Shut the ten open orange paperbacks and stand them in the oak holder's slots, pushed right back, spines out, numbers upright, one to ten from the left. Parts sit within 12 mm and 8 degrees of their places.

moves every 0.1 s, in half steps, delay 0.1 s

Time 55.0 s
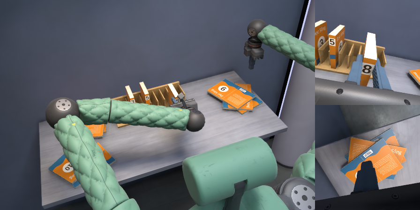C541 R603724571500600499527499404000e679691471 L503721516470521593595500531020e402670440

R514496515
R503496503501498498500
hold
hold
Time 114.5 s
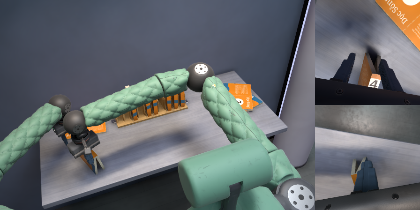C541 R413736440503600496425500434000e529673487 L385744477496600503575501566058e344684356

L504496501
hold
hold
hold
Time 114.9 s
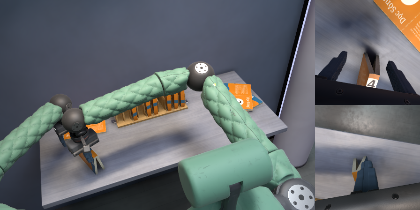C541 R413734440503600496425500434000e529672486 L385744478497600503575500566079e345683357

hold
hold
L505496498
hold
L503496499
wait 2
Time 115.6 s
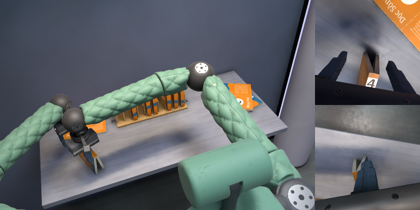C541 R413734440503600496425500434000e529672487 L385744478497600503575500566079e345683357

R521494513500494500500 L516496510
R543492534500488500500e537508521 L528496516498500499500
R570490560499480502500e567508533 L535502501490500492500
R588488576501472503500 L536506476480500483500
